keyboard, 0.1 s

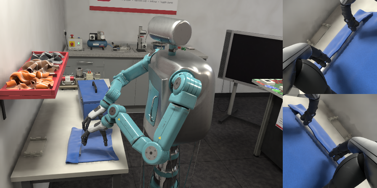R -217 713 1211, -1 100 0, -91 -1 -41, 90, tips 15 -6 124, 21 99 126, 4 100 126. L -189 714 1069, -1 100 0, 100 1 -3, 90, tips 15 6 124, 21 -99 126, 4 -99 125. Base. Camera 768, 2 37 93, 100 -6 0

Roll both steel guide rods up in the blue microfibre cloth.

R> f3 x1 L> f3 x1
